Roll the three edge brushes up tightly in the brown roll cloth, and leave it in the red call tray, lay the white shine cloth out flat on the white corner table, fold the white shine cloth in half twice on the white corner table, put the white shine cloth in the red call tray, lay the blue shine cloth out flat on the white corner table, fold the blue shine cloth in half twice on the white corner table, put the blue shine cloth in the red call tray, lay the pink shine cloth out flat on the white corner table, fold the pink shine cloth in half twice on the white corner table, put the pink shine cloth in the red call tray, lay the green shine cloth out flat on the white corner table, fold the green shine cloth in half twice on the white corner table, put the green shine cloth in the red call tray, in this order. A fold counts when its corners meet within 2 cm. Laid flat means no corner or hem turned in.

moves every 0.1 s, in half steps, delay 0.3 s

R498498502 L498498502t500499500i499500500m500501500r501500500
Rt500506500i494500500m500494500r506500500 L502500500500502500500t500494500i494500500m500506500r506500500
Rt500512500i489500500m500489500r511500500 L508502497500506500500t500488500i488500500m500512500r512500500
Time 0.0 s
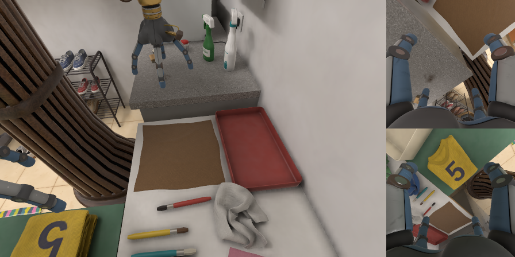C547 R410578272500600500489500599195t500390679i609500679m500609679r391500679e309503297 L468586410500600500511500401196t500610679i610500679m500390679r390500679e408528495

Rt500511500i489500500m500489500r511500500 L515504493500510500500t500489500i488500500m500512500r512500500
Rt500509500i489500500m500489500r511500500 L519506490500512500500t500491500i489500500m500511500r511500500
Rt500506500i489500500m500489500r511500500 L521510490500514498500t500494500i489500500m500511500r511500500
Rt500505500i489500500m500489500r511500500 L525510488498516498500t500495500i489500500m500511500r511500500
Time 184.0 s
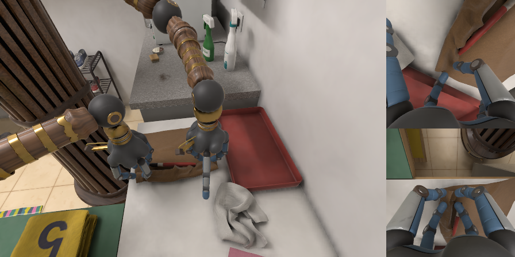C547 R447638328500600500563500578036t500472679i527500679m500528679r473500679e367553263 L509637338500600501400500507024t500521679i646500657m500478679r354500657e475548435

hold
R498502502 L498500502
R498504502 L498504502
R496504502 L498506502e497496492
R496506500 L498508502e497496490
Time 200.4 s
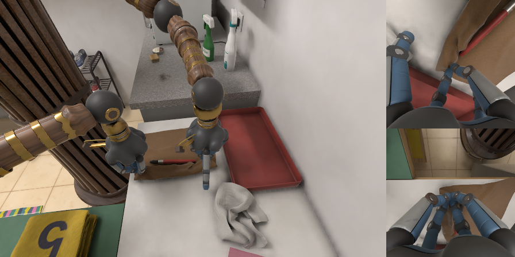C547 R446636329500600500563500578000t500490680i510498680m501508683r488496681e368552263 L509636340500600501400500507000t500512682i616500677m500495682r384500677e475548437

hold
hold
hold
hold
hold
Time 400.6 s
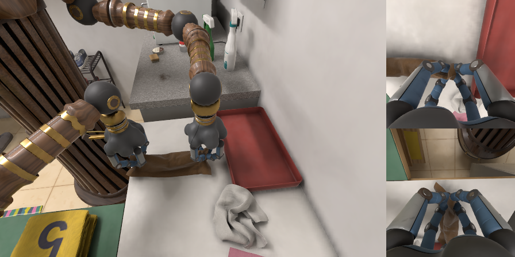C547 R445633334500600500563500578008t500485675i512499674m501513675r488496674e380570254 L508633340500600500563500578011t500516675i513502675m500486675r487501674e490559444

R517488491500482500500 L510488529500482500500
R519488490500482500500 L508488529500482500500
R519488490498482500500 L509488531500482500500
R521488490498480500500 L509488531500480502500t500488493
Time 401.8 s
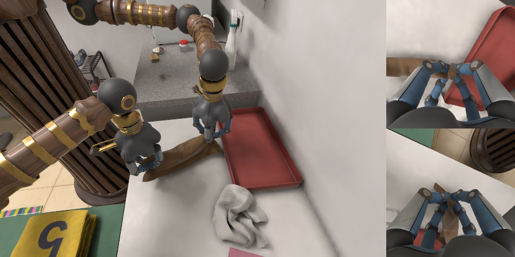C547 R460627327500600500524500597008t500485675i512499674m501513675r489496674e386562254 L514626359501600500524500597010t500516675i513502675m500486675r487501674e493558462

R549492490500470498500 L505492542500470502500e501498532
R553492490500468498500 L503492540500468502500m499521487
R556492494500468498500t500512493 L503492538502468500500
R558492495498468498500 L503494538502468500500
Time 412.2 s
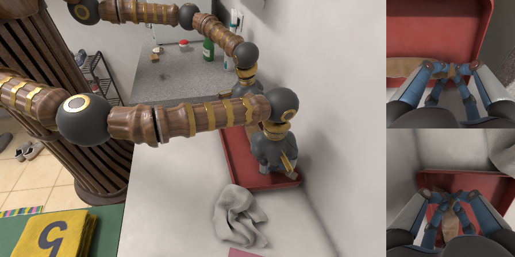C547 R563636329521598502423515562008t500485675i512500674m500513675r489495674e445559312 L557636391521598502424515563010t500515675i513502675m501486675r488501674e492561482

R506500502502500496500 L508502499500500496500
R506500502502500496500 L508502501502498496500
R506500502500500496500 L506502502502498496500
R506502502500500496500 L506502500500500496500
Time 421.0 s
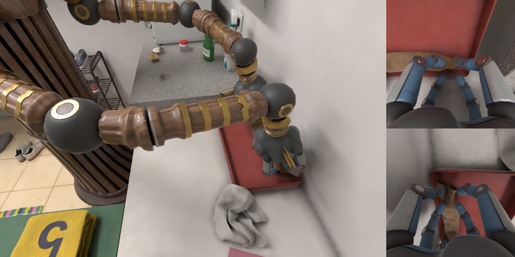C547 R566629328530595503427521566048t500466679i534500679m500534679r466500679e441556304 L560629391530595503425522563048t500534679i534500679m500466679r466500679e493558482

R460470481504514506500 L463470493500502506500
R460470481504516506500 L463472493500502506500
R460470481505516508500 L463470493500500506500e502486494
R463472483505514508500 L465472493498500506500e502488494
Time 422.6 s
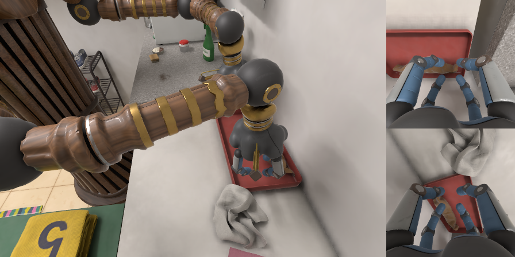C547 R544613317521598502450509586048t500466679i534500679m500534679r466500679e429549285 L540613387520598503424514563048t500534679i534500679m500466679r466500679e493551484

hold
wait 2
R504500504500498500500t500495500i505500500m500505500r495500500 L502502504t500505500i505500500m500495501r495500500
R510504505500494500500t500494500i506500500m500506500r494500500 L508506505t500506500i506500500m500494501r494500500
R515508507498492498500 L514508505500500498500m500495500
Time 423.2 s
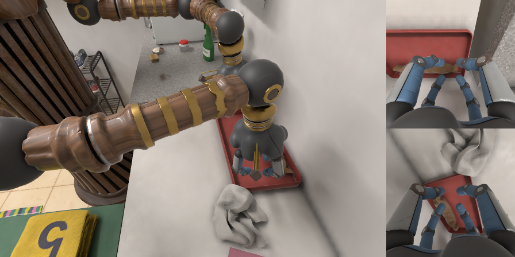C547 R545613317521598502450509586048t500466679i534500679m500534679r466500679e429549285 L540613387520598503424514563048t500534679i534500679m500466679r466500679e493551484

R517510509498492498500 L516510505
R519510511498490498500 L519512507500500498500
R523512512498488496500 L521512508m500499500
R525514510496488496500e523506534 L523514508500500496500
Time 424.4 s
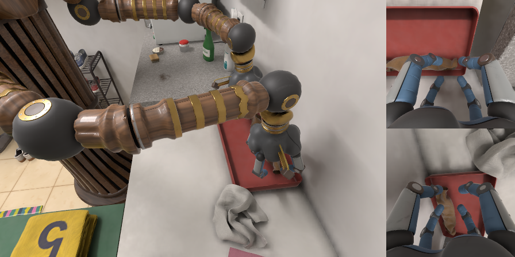C547 R560622323523597503431515571060t500461679i540500679m500540679r460500679e441552303 L554622391524597503424517563060t500540679i540500679m500460679r460500679e493555484

R519514509498492496500 L519516507e501504488
R517514507 L514516505
R515516507498498498500 L512514503
R510516505 L510514503
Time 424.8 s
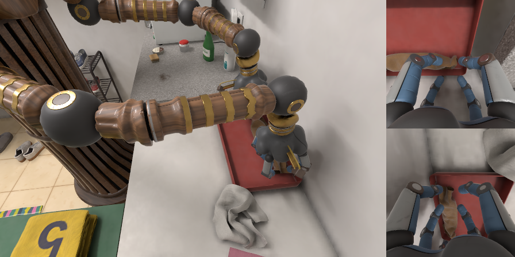C547 R566626326525597503426517565060t500461679i540500679m500540679r460500679e445554311 L560626392525597502425518564060t500540679i540500679m500460679r460500679e493557483

R506516504 L508516503500498498500
R506516504 L506518502
R506518502 L504518502
R504516504 L504516502
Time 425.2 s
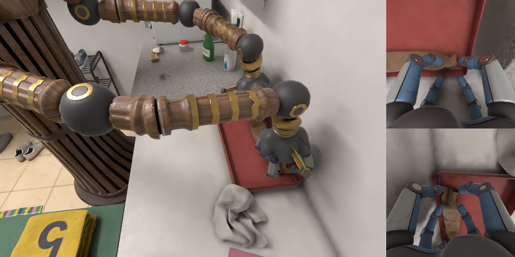C547 R570630327525597503425518564060t500460679i540500679m500540679r460500679e448556318 L563630393525597502425518564060t500540679i540500679m500460679r460500679e493559482

R500514504 L504514502
R498510502 L502510502
R496508500 L502506500
L500502500
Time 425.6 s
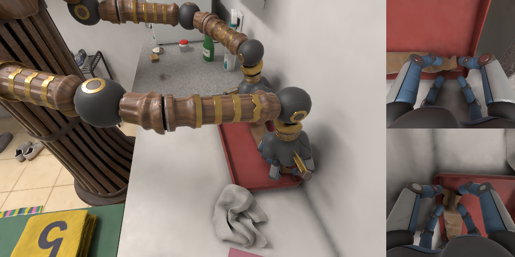C547 R573635327525597503425518564060t500461679i540500679m500540679r460500679e450557326 L565635394526597502425518563060t500540679i540500679m500460679r460500679e492561481

hold
hold
hold
hold
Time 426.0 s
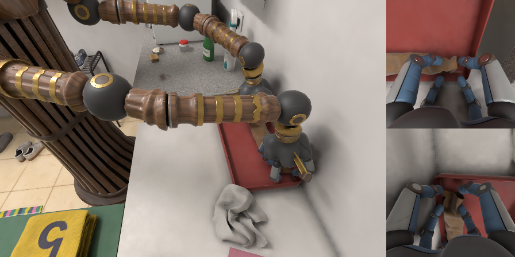C547 R574636327525597503425518564060t500461679i540500679m500540679r460500679e451558329 L566636394526597503425518563060t500540679i540500679m500460679r460500679e492562481

hold
R490498501 L498500498
R490502501 L496504498
R488504503 L496506498
R488506501 L498506500
R488506499 L498506500
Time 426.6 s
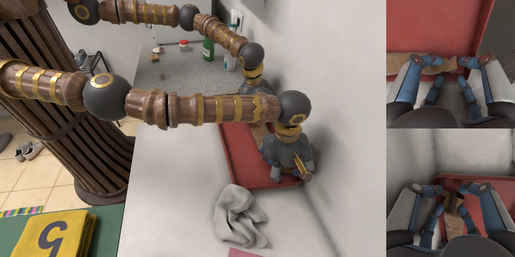C547 R574637327525597502425518564060t500461679i540500679m500540679r460500679e451558330 L565637394526597502425519563060t500540679i540500679m500460679r460500679e492562481

R488506501 L496508498
R488506501 L496508498
R488504501 L498506500
R488502499 L498504500
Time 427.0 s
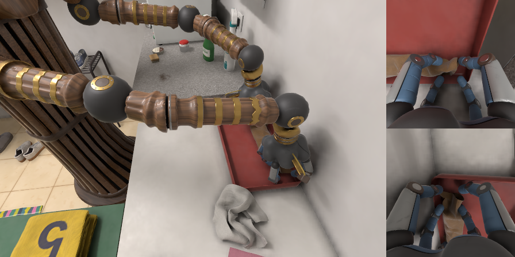C547 R573639328525597502425518564060t500461679i540500679m500540679r460500679e450559329 L565639394526597502425519563060t500540679i540500679m500460679r460500679e492563481

R490502499 L498504500
Lt500501500
hold
Li500501500
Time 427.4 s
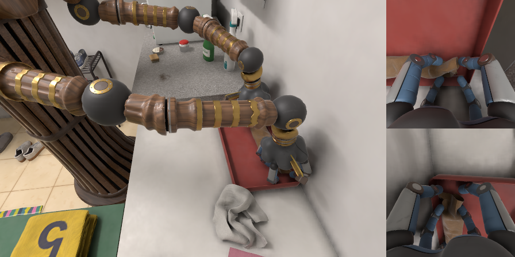C547 R573640327526597502425518564059t500461679i539500679m500540679r460500679e450560328 L565640393526597503425518563059t500539679i540500679m500460679r460500679e492564480

Ri501501500 Lt500502500
Rt500503500i497501500m500498500r503500500 Lt500498500i497501500m500503500r503500500
R492500503t500504498i495501498m500495498r506500498 Lt500497499i495500498m500506498r506500498
R490500505t500510496i486500495m500486495r514500495 L496502500t500490496i486500494m500515494r516500494
Rt500516493i477500490m500477490r523500490 L496502498t500484493i476500489m500524489r525500488
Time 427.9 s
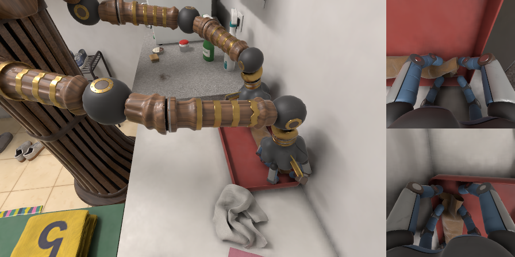C547 R573640327525597502425518564059t500461679i539500679m500539679r460500679e450560328 L565640393525597503425518563059t500539678i539500679m500460679r460500679e492564480

Rt500518492i475500488m500475488r525500488 Lt500483492i476500488m500524488r524500487
R490496503i482500491m500482491 L498496496t500488495i483500492m500517492r516500492
R490496505t500508497i490500496m500490496r511500495 L498498496t500493498i491500497m500509497r508500497
Rt500504500m500493498 Lr505500500e501496488
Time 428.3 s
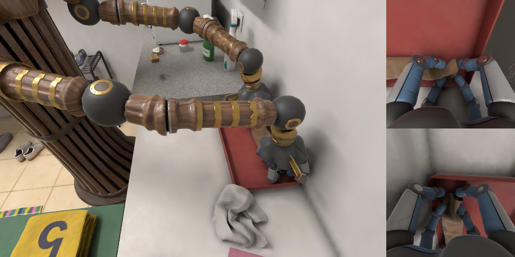C547 R573641328525597502425518564028t500474674i522500672m500522672r478500673e450561327 L565641393526597503425518563027t500525673i521500671m500479671r480500671e492565481

R492498505i493501498 Lt500496500i492499498m500507498r506500499
R490500505t500504499i491501496m500491496r509502496 L498498496t500495499i491499496m500508496r508499497
Rt500505499i490501496r510502496 Lt500494498m500509495
R492498501t500505498i490501495m500490495 L496498496t500493498i489499495m501510495r509499496
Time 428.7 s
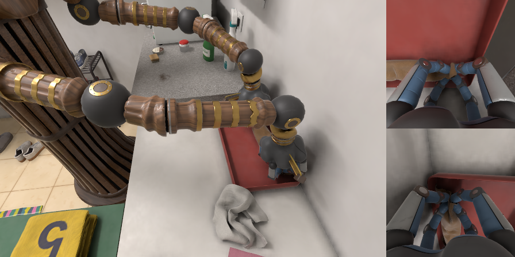C547 R573641329525597502425518564010t500484671i514499669m500514669r486498669e450560327 L565641393526597503425518563012t500518671i514501669m500486669r488501669e492564480

R492498505t500501501i496501499m500496499r504502499 L496498496t500498500i496499499m501504499r503500500
Rt500497503i502500503m500502503r497502503 Lt500503503i503499503m501498503r496500504
R490498503r498502502 L498498496t500502502i501499502m501499502r498500503
Rt500499501i500501501m500500501r500502501
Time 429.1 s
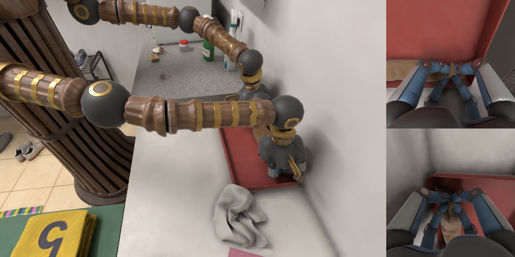C547 R573641329525597502425518564010t500484672i513499671m500514671r487498671e450561327 L565641392526597503425519563010t500516673i513501671m499486671r488500670e492564480

Rt500501500i498501500m500498500r502501500 L496500498t500499500i498499500m500502500r502500500
Rm500497499 Lt500498499m500503499
Ri498500499 Li497500499
Rt500501500i497500499m500497499r502501499 Lt500498500r502500499
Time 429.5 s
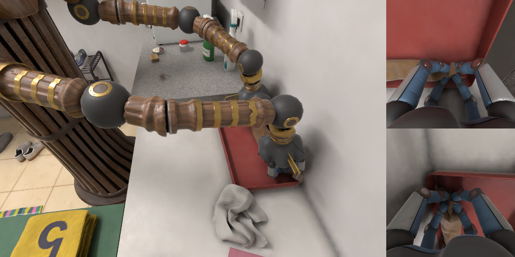C547 R572641330526597502425518564014t500482675i515500673m500516673r485500673e449561326 L565641392526597502425519563015t500519675i515501673m500485673r485500674e492564479

hold
Rt500501500 Lm501503499
Rt500502500m500497499r503501499 Lt500498499i497499499r503500499
Rm500496499 Lm501504499
Ri497500499
Rt500502499i496500498r504501498 Li496499499
Rm500496498 Lt500498499r503499499
hold
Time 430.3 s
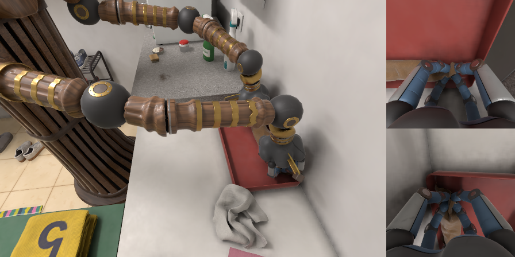C547 R572641330525597502425518564010t500484675i514500674m500514674r486499674e449561326 L565641392526597502425519563012t500517675i514501674m499485674r487500674e492564479

Lt500497499
Lm501505498r504500498
hold
Li496500498
Lt500495498i493500496m501508496r507500497
R488498501 Lt500492496i489499493m501512493r511500494
Lt500490495i486499492m501515491r514499492
R490496499 Lt500488493i483499490m501517489r516500490
hold
Lt500495497i492500495m501509495r508500496
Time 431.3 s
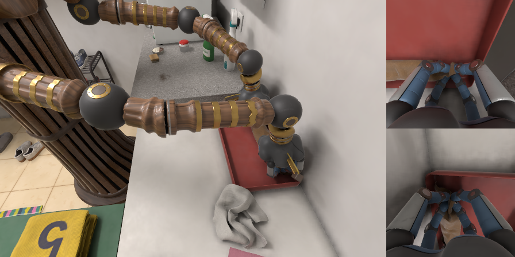C547 R572641330526597502425518564010t500484675i514500674m500514674r486499674e449561324 L565641392526597502425519563010t500515675i514501674m499486675r488500674e492564479

Li491500495
Lt500492496i489500494m501512493r511500494
Lt500490495i486499492m501515491r514500492
Lt500488493i483499489m501518489r516500489
Lt500486492i480500487m501521487r519500488
hold
R492494501 L498496498
R492492501 L496494498
R492490499 L494490498t500488493i482500489m501519488r517500489
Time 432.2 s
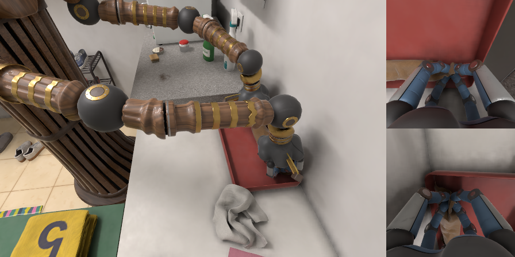C547 R571641330526597502425518564010t500484675i514500674m500514674r486499674e449561324 L565641392526597502425519563009t500515676i513500674m499486675r488500674e492564479

R490488499 L494488500t500494497i490500495m501511494r509500495
R488486501 L494488500t500497498i494500497m501506497r504500498
R490486501 L494488498t500496498
R490486499 L494486498r505500497
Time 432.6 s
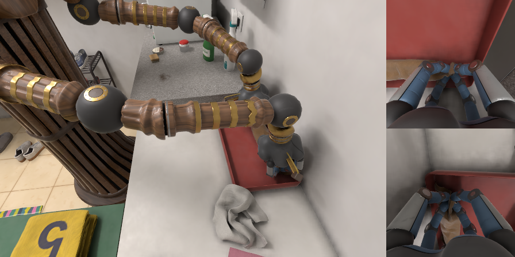C547 R571640330525597502425518564010t500484675i514500674m500514674r486499674e448561322 L564640392526597502425519563009t500515676i513500675m499486675r488500674e492563480

R490486501 L492486499
R490486499 L492486499m501507496
R490484499 L492486499
R490484499502500500500 L494486498
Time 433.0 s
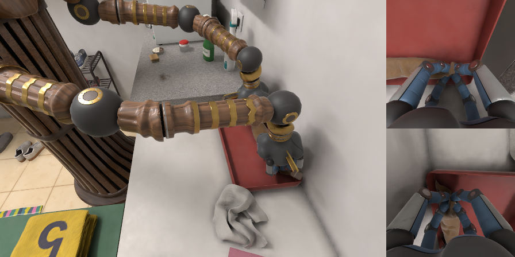C547 R570638330526597502425518564010t500484675i514500674m500514674r486499674e447560318 L564638392526597503425519563010t500516676i514501675m499486676r488500675e492562480

R490486501 L494486498
R492488501e505490510 L494488500
R492488501 L494488500
R492486499t500503499i494500497m500494497r505501498 L494488500
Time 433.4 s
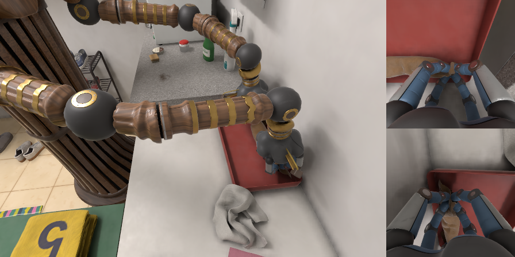C547 R569635330526597503425518564010t500484675i514500674m500514674r486499674e446559315 L563635391526597502425519563010t500516676i514501675m499486676r488500675e492561481

R492490499t500502499i496500498m500496498r504501499 L494490498
R494492500 L496492498
Rt500503499i495500498m500495498 L496494498
R496496500
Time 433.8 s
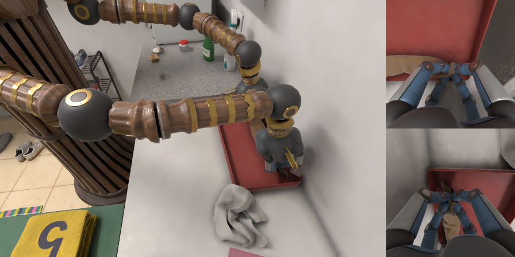C547 R568633330526597503425518564010t500485675i514500674m500514674r487499674e445557313 L562633391526597503425519563010t500515676i514501675m499486676r488500675e492561481

Rr504501498
Ri494500497m500494497r505501497
hold
hold
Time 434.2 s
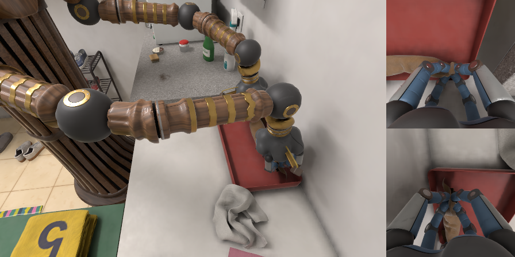C547 R568632330526597503425518564010t500485676i514500675m500515675r487498675e445557313 L561633391526597503425519563010t500515676i514501675m499486676r488500675e492560481

hold
R498496500
hold
hold
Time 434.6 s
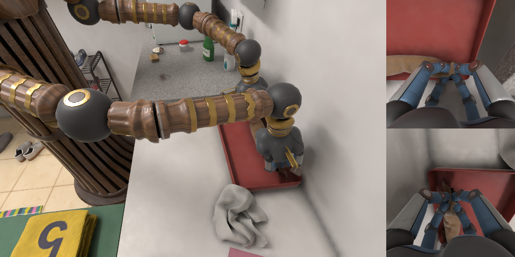C547 R568632330526597503425518564010t500485676i514500675m500514675r487498675e445557313 L561633391526597503425519563010t500515676i514501675m499486676r488500675e492560481

R496498498
hold
hold
hold
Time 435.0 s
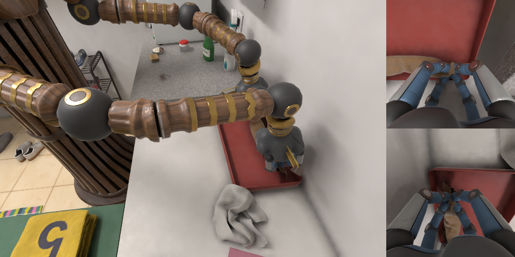C547 R568632330526597503425518564010t500485676i514500675m500514675r487498675e446557314 L561633391526597503425519563010t500515676i514501675m499486676r488500675e492560481

hold
hold
hold
hold
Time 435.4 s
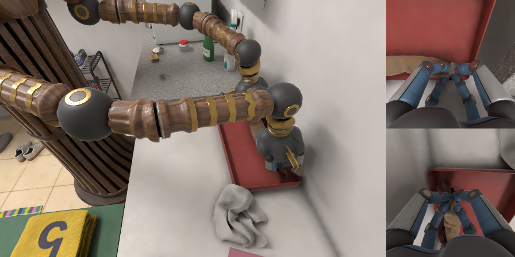C547 R568632330526597503425518564010t500485676i514500675m500514675r487498675e446557314 L561633391526597503425519563010t500515676i514501675m499486676r488500675e492560481

hold
hold
hold
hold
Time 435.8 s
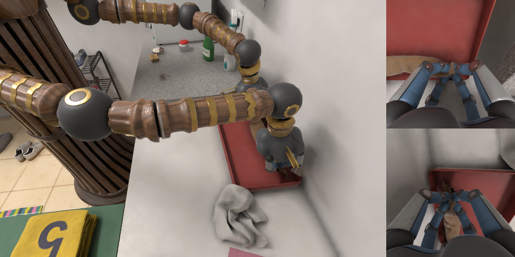C547 R568632330526597503425518564010t500485676i514500675m500514675r487498674e446557314 L561633391526597503425519563010t500515676i514501675m499486676r488500675e492560481

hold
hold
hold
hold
